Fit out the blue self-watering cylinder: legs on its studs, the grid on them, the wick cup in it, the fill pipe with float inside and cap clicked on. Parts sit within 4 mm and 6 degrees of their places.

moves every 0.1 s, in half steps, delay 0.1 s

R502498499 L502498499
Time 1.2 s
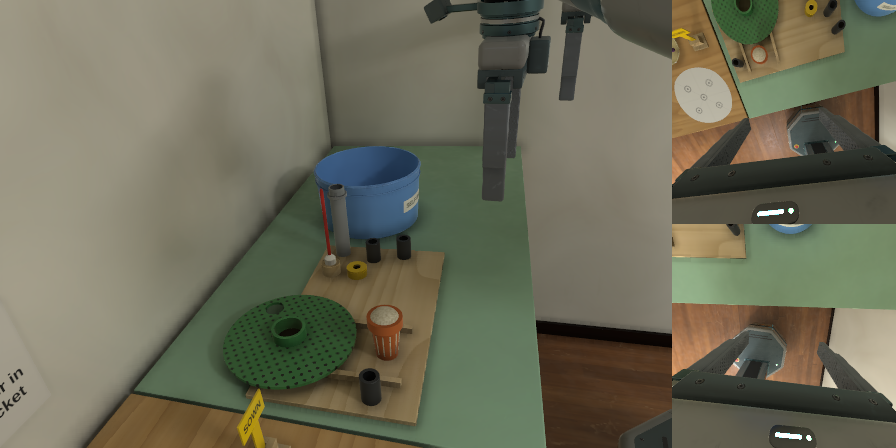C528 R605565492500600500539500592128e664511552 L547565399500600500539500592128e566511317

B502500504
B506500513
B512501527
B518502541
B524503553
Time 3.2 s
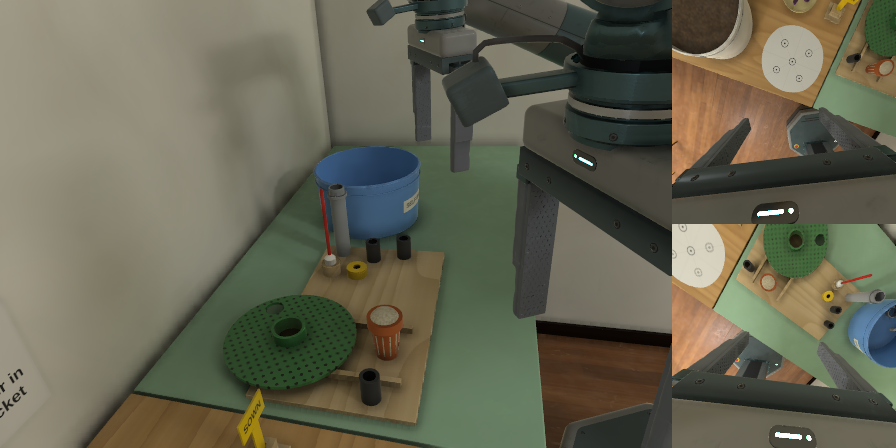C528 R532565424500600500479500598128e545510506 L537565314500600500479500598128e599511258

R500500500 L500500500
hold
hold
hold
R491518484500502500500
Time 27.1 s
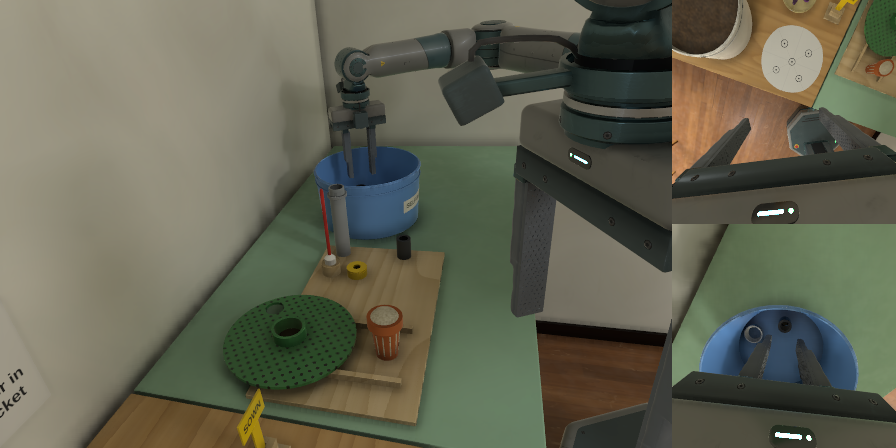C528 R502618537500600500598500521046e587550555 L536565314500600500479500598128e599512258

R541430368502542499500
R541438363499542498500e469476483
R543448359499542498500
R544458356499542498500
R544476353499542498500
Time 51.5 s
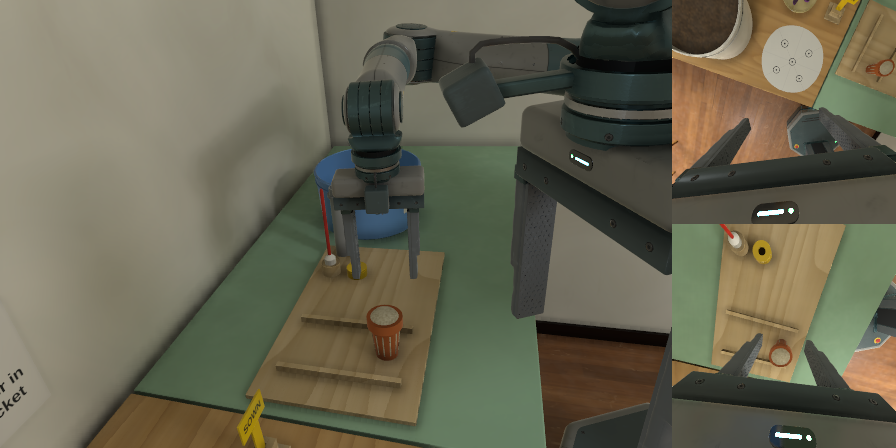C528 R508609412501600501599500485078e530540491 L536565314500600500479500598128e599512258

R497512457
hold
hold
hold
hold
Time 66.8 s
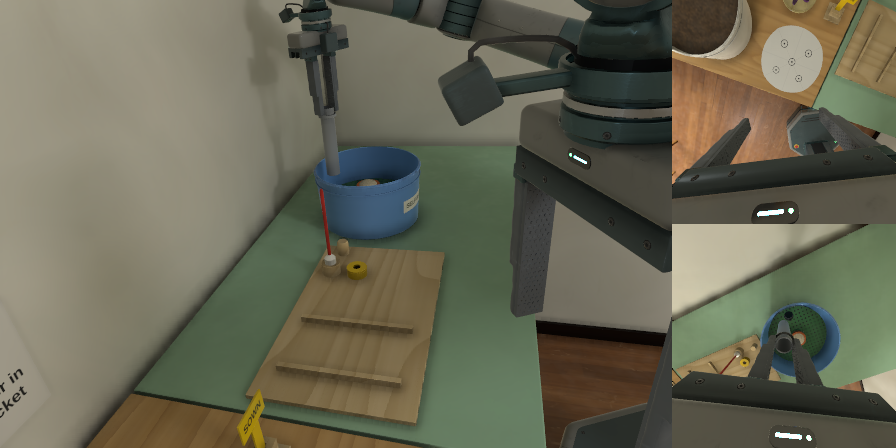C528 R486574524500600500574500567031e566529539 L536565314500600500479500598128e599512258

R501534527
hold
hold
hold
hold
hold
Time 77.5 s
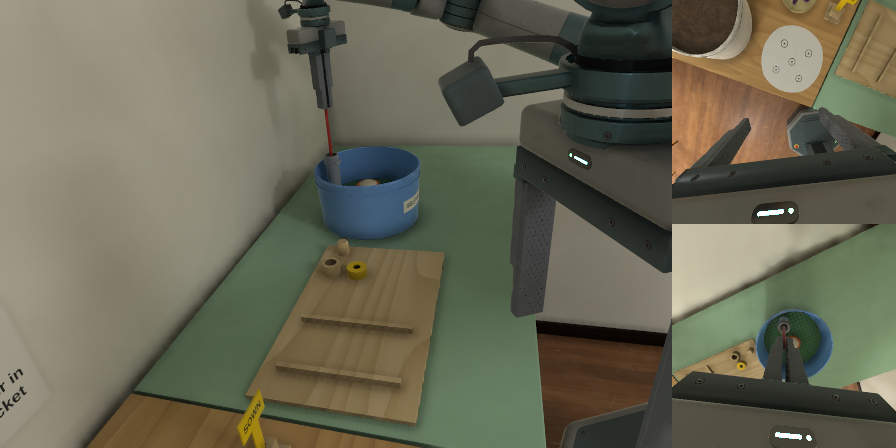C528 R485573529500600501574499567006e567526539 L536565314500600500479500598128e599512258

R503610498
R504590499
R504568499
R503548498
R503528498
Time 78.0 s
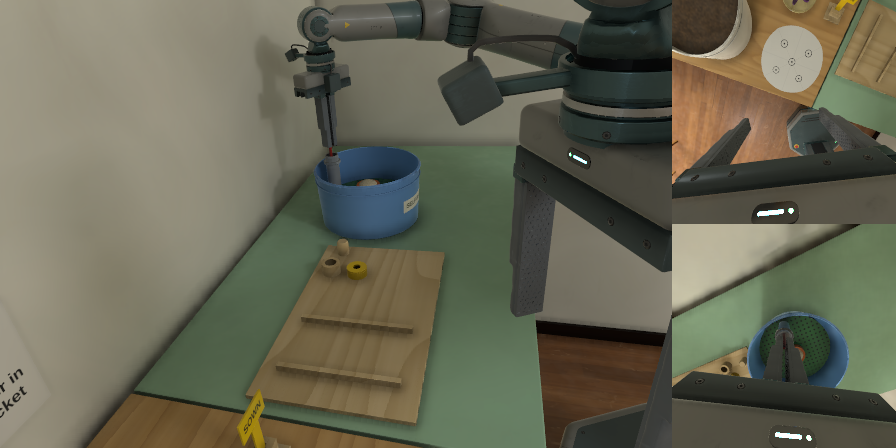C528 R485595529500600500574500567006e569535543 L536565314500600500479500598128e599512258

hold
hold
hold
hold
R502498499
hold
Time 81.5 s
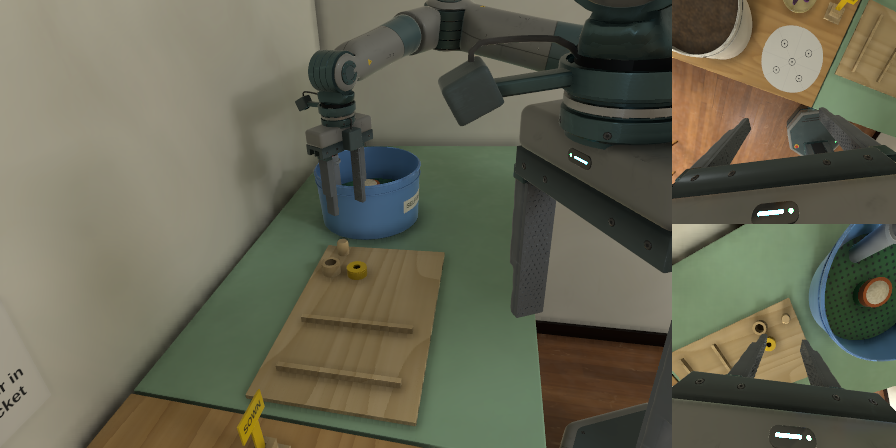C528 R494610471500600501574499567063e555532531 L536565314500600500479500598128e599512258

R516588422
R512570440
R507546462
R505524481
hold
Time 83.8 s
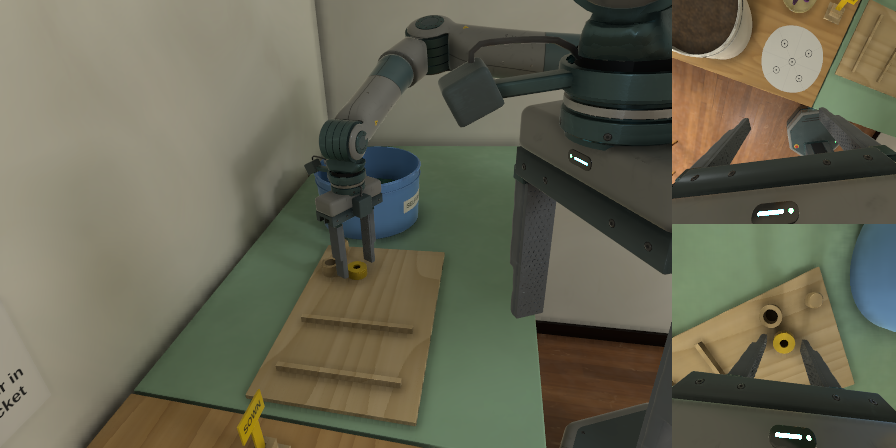C528 R495636457500600500574500567063e545541521 L536565314500600500479500598128e599512258

hold
R502500499500500500460
R502498499500500500460
R500498500500500500460
R502498499500500500490
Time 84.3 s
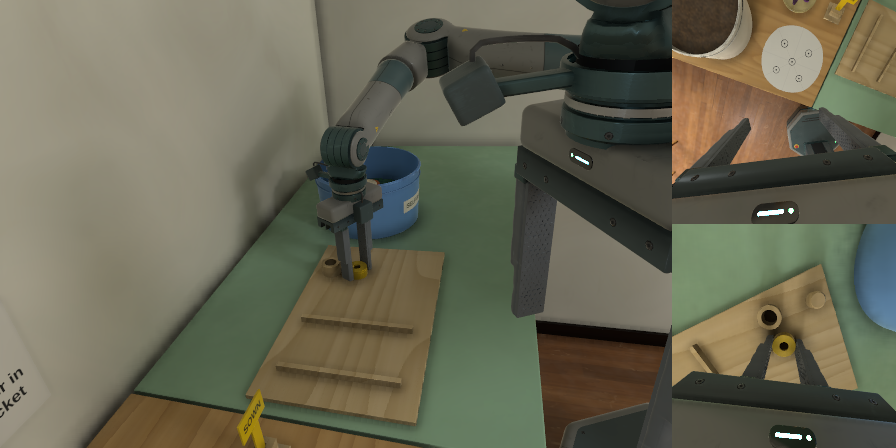C528 R495638457500600500574500567040e545543521 L536565314500600500479500598128e599512258

R503492500500500500490
R501466502500500500490
R502434506
R501400524
R501382544
R498374570e546454543
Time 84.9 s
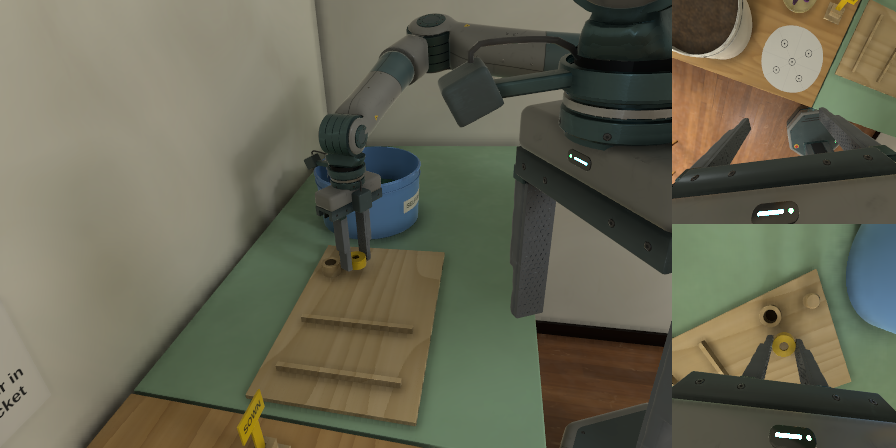C528 R495632458500600500574500567040e547540523 L536565314500600500479500598128e599512258

R495380589
R492390602
R489400611
R486410621
R485416625
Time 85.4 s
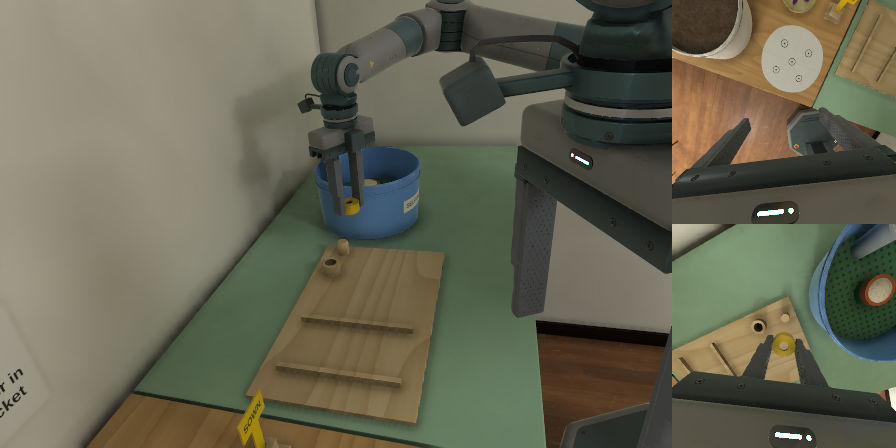C528 R494609473500600499574500567040e557533533 L536565314500600500479500598128e599512258

R484424631e540490533
R481430633e535490526
R479436637e529492521
R477444638e521492514
R475452639
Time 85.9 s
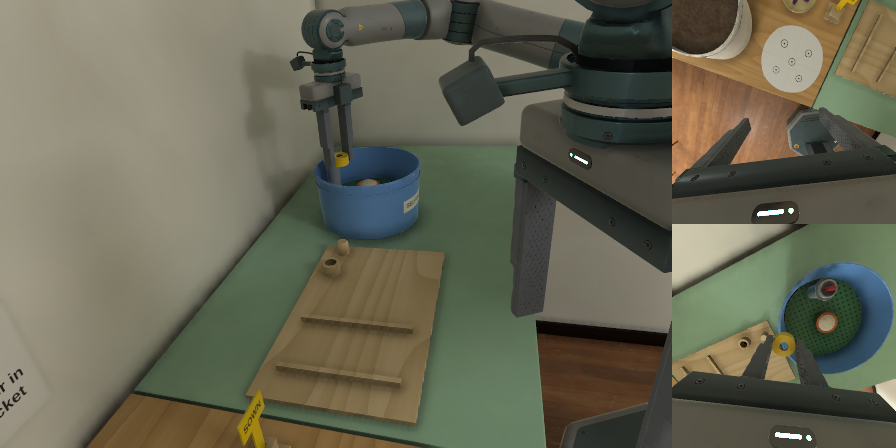C528 R491593498500600499574500567040e566532540 L536565314500600500479500598128e599512258

R476458634
R481470610
R486480581
R494488548
R497492525
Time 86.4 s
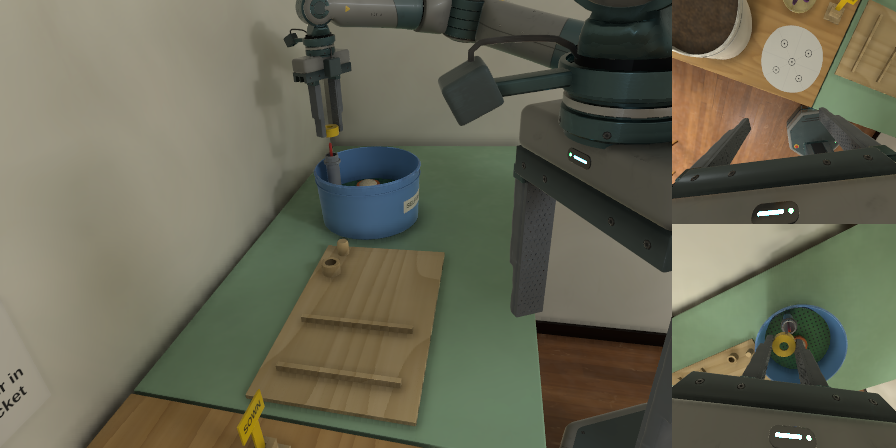C528 R486585526500600499574500567040e569531542 L536565314500600500479500598128e599512258

hold
R500496503
hold
hold
hold
hold
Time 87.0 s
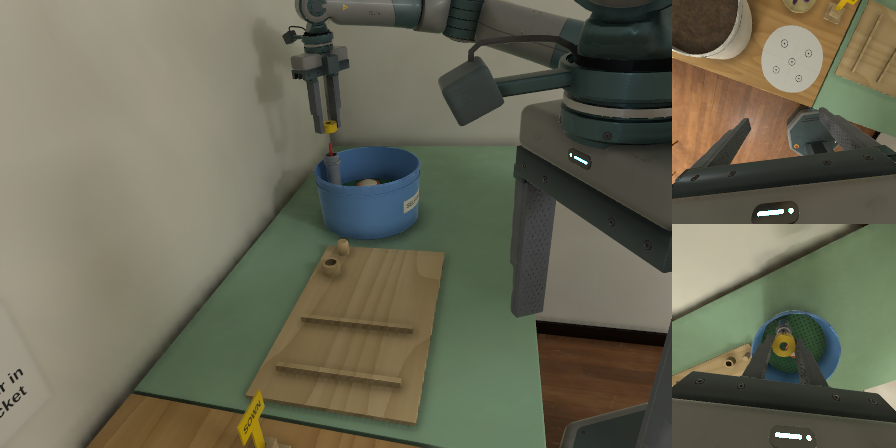C528 R485584529500600500574500567040e568531541 L536565314500600500479500598128e599512258

hold
hold
R503496498
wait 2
R505522496
R505544496
R506558498
R504556499
R503544498
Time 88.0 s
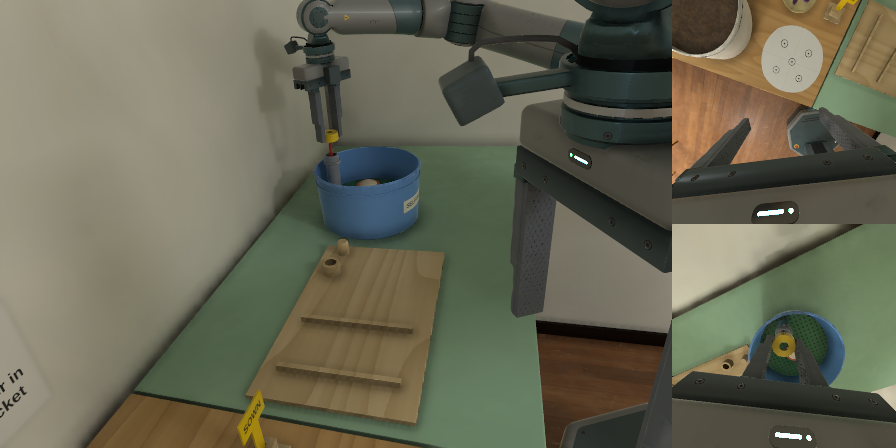C528 R485590529500600500574500567040e569533542 L536565314500600500479500598128e599512258

R503538498
R503532498
R503532498
R502530499
R502530499
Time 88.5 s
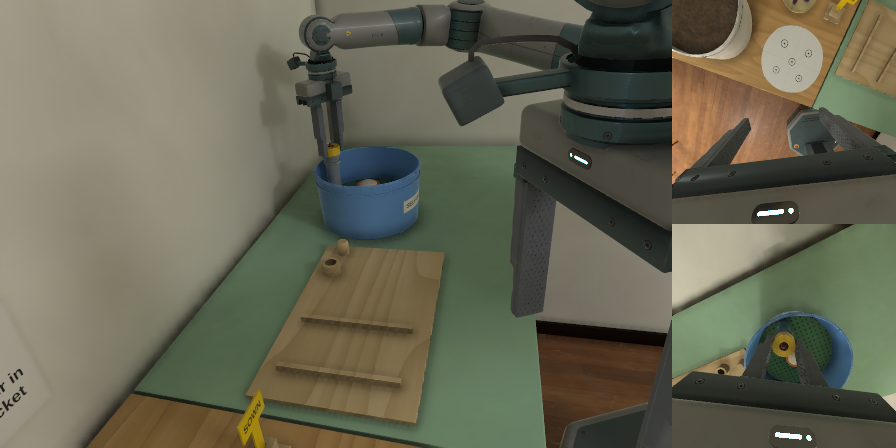C528 R485598529500600500574500567040e569537543 L536565314500600500479500598128e599512258

R504534499
R504540502
R501532502e499504498
hold
hold
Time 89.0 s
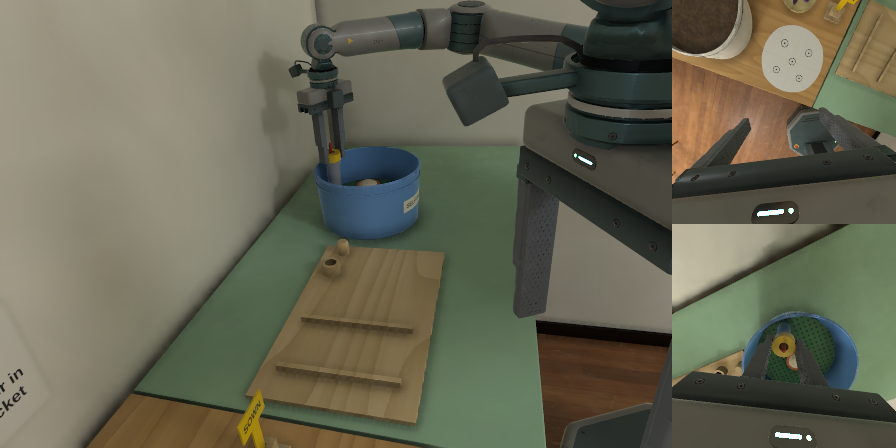C528 R485603528500600500574500567040e569538544 L536565314500600500479500598128e599512258

hold
hold
R504504502
R504496502500500500517
R504494502
R503494500
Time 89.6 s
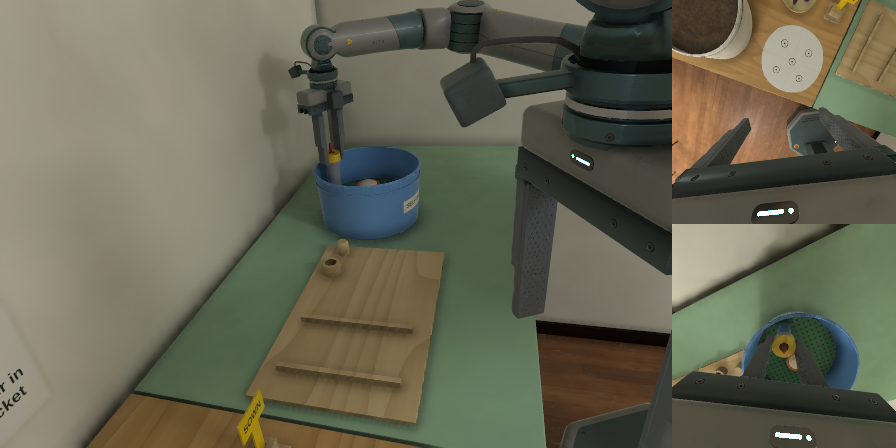C528 R485603528500600500574500567051e569538544 L536565314500600500479500598128e599512258

hold
R503488498
R503470498
R502444499500500500540
R502412499500500500540
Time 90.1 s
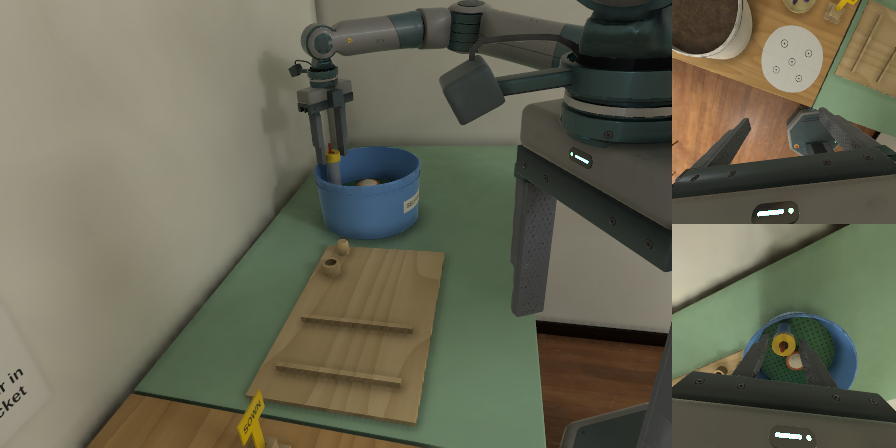C528 R486602529500600500574500567057e570537544 L536565314500600500479500598128e599512258

R506388498500500500538
R522384493
R543392487e518466504
R568416481e535480519
R586440477e549496531
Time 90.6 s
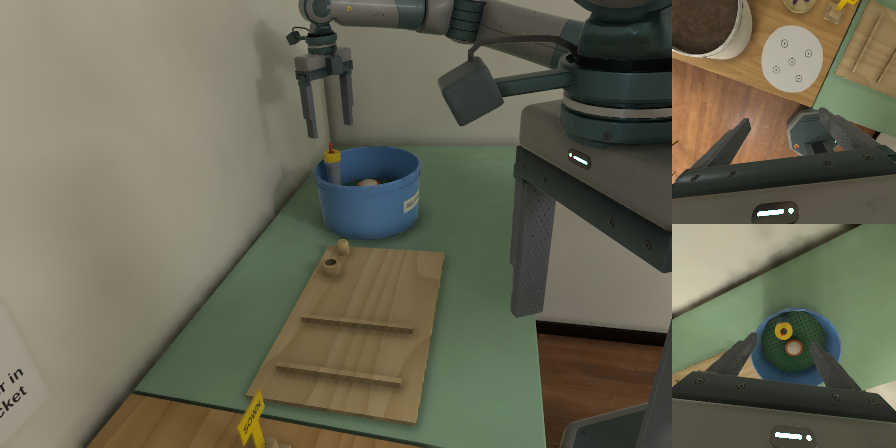C528 R488583528500600500574501567100e571532543 L536565314500600500479500598128e599512258

R583466477e546508530
R568482481
R543494487
hold
R509498496
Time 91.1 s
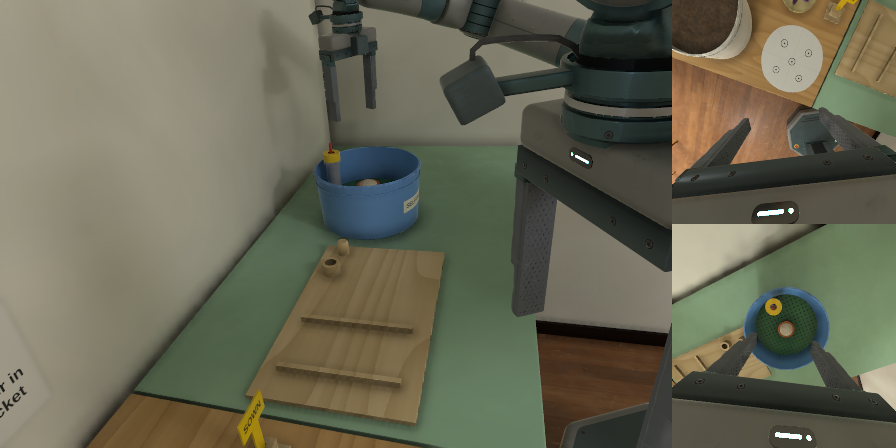C528 R502575524499600500574500567100e580532549 L536565314500600500479500598128e599512258

hold
hold
hold
hold
hold
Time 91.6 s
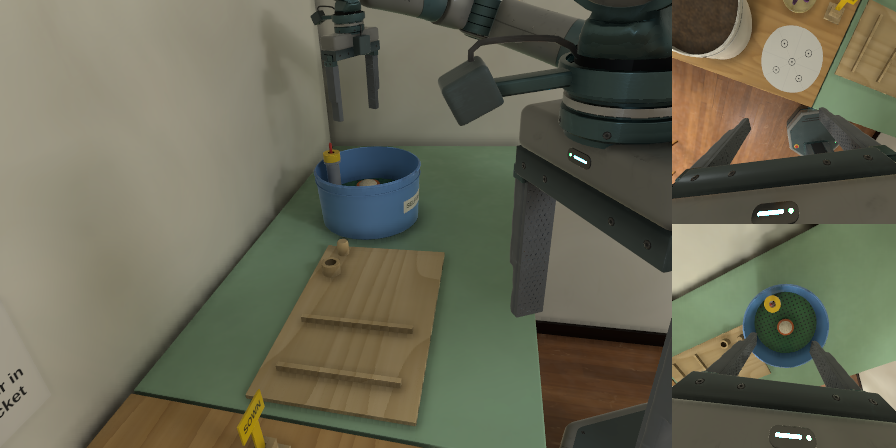C528 R502575524500600500574500567100e580533549 L536565314500600500479500598128e599512258

hold
hold
hold
hold
hold
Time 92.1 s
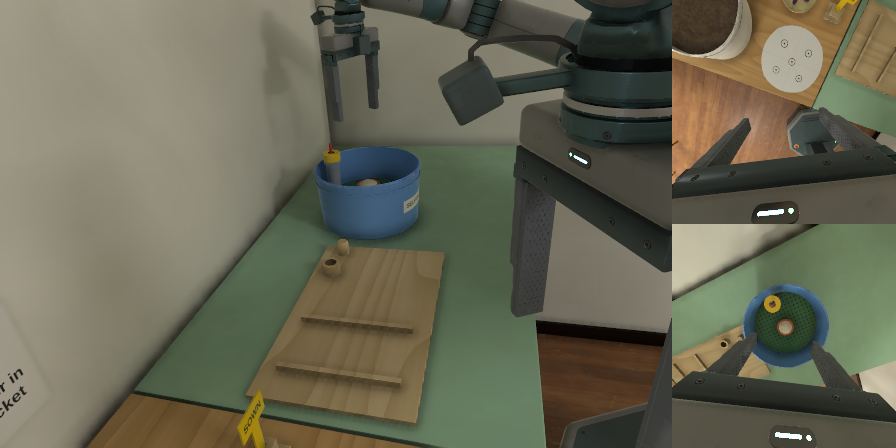C528 R502575524500600500574500567100e580533549 L536565314500600500479500598128e599512258

done
